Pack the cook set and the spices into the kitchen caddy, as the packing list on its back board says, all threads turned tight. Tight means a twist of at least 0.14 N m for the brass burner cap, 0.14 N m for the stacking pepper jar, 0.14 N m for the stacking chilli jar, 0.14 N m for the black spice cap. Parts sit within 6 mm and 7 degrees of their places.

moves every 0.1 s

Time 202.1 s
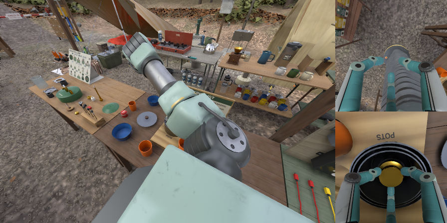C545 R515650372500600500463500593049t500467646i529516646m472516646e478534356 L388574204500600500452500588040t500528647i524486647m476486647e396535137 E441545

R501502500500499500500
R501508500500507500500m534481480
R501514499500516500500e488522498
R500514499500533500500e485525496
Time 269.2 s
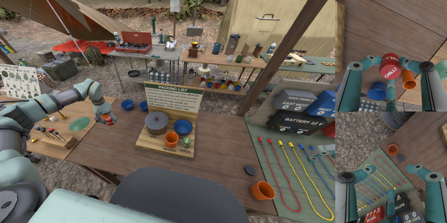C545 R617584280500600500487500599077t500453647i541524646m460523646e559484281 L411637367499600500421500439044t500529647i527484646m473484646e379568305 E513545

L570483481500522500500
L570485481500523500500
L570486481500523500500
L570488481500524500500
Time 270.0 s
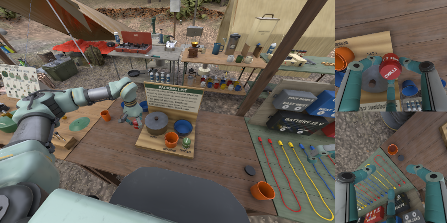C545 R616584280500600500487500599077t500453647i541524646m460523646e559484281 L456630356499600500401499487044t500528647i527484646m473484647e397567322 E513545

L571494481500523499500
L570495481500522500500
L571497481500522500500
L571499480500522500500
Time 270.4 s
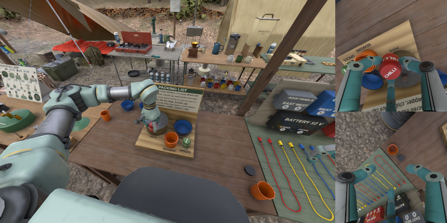C545 R616584280500600500487500599077t500453647i541524646m460523646e559484281 L483628349499600500402499517044t500528647i527484646m473484647e415567332 E513545

L571501480500521500500
L571503480500519499500
L570506481500517499500
L567508482500516499500
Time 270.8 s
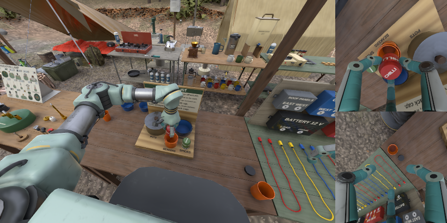C545 R616584279500600500487500599077t500453647i541524646m460523646e559484281 L507630342500600500408500540044t500528647i527484646m473484647e437568337 E513545

L559511484500513500500
L549513486500510500500
L536514489500507500500
L524512492501505499500
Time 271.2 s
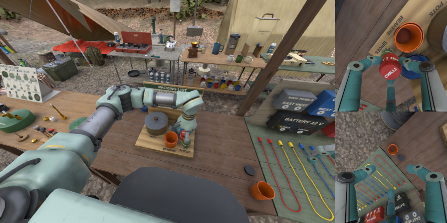C545 R616584279500600500487500599077t500453647i541524646m460523646e558484281 L525634338499600500415499552044t500528647i527484646m473484647e455571337 E513545

L512508496
L504503498
hold
hold
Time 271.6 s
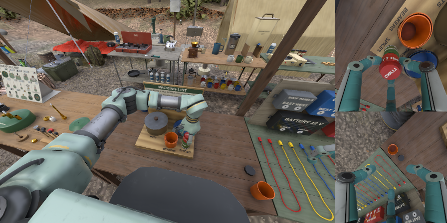C545 R616584279500600500487500599077t500453647i541524646m460523646e558484281 L529637337500600500416500554044t500528647i527484646m473484647e459573337 E513545

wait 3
L498499499
hold
hold
L498499499
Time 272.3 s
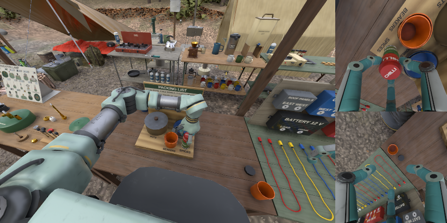C545 R616584279500600500487500599077t500453647i541524646m460523646e558484281 L528637337500600500416500554044t500528647i527484646m473484647e458573337 E513545

hold
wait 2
L498505500
L497510500499500500500
L497512500
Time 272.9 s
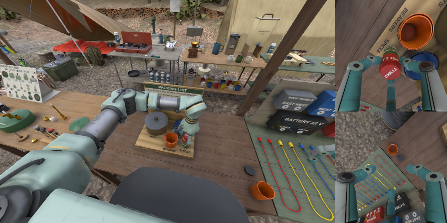C545 R616584279500600500487500599077t500453647i541524646m460523646e558484281 L528638337500600500416500554044t500528647i527484646m473484647e458574337 E513545

L498510499
L499507499
L499505499
hold
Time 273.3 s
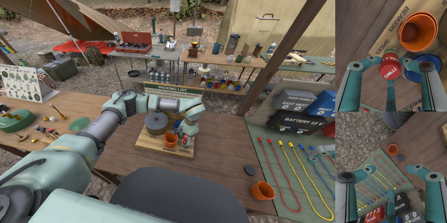C545 R616584279500600500487500599077t500453647i541524646m460523646e558484281 L528642337500600499416500554044t500528647i527484646m473484647e458576336 E513545

hold
hold
R499499500
hold
hold
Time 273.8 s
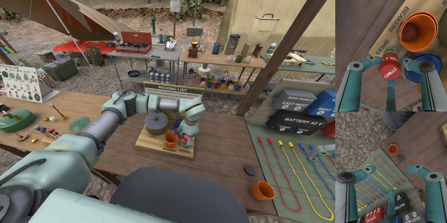C545 R616584280500600500487500599077t500453647i541524646m460523646e559484282 L528642337500600500416500554044t500528647i527484646m473484647e458576336 E513545

L499502499500523501500t500487495i483510493m518510492
L499503499500547500500t500485494i481511492m521511491
L499503500500565500500
L499502500500570500500
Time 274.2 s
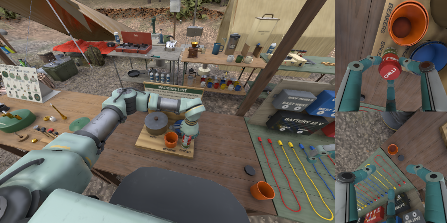C545 R616584280500600500487500599077t500453647i541524646m460523646e559484282 L528642337500600500445500583044t500528646i527484646m474484646e458573337 E513545

L499502500500571500500i480511492
L499502500500572500500
L499502499499572500500
L499502499500572500500
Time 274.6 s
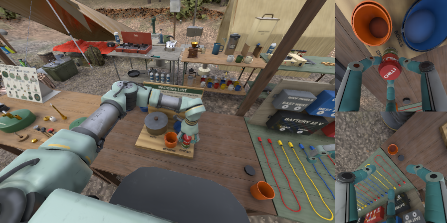C545 R616584280500600500487500599077t500453647i541524646m460523646e558484282 L528642337500600500525500597044t500527646i527484646m474484646e460566338 E513545

L499502499500572500500
L499502499500572500500
L499502499500572500500
L499502499500572500500
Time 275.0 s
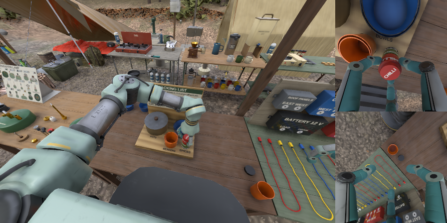C545 R616584280500600500487500599077t500453647i541524646m460523646e558484282 L529642337500600500589500546044t500527646i527484646m474484646e462560338 E513545

L499502499500572500500
L498502499500572500500
L498502499500572500500
L498502499500572500500
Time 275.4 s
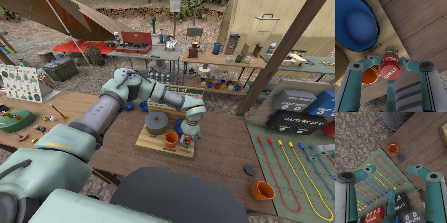C545 R616584280500600500487500599077t500453647i541524646m460523646e558484282 L529642337500600500593500464044t500527646i527484646m474484646e464555338 E513545

L498502499500572500500
L498502499500573500500
L498502499499573500500
L498502499499572500500
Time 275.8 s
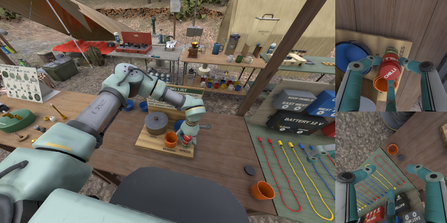C545 R616584280500600500487500599077t500453647i541524646m460523646e559484282 L528642337499600500535500406044t500528646i527484646m474484646e466551338 E513545

L498502499500572500500
L498502499500572500500
L498502499500572500500
L498502499499569500500
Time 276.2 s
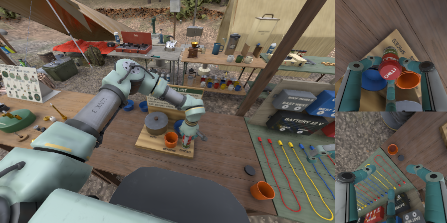C545 R616584280500600500487500599077t500453647i541524646m460523646e559484282 L528642337499600500454500411044t500528646i527484646m474484646e468547337 E513545

L498502499499549500500
L499502499499527500500
hold
L499502498500503500500
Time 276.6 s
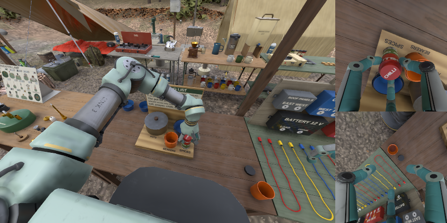C545 R616584280500600500487500599077t500453647i541524646m460523646e559484282 L528642337499600500421499438044t500528646i527484646m474484646e468546337 E513545

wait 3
L499501499t500493498i490506497m511506497
L499499499t500499500i499500500m501500500
Lt500501500i501499500m499499500
Lt500502500i502499500m498499500
L500498499t500503500i503498500m497498500
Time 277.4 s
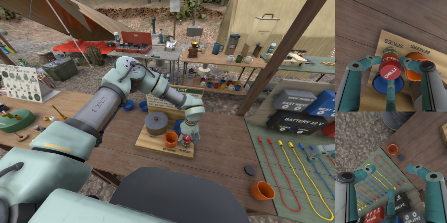C545 R616584280500600500487500599077t500453647i541524646m460523646e558484281 L528642337499600500420499439047t500530647i528483647m472483646e468546336 E513545

L501496500500499500500t500507500i504498500m496498500
L501495500500493500500i503499500
L500496500500484500500
L499498499500466500500
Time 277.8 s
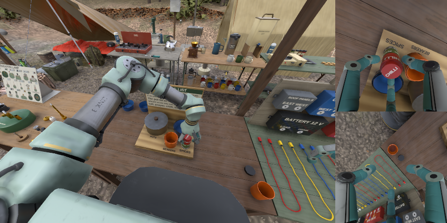C545 R616584280500600500487500599077t500453647i541524646m460523646e558484281 L528641337499600500425499434058t500537647i532481647m468481647e468546336 E513545

L498499499500449500500
L499499499501438500500
L499499499501434500500
L499499499501432500500
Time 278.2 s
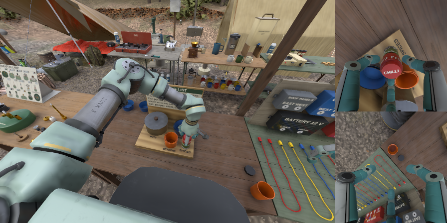C545 R616584280500600500487500599077t500453647i541524646m460523646e558484281 L528641337499600500471499404058t500537647i532481647m468481647e467548337 E513545

L498499499500432500500e495513502
L499498499500432500500
L499499499500432500500
L499499499501432500500
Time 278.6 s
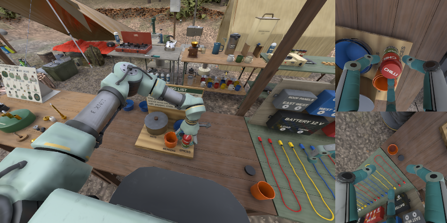C545 R616583280500600500487500599077t500453647i541524646m460523646e558484281 L528641337499600499557500418058t500537647i532481647m468481647e465551337 E513545

L499499499501432500500
L499499499501432500500
L499499499500432500500
L499499499500432500500
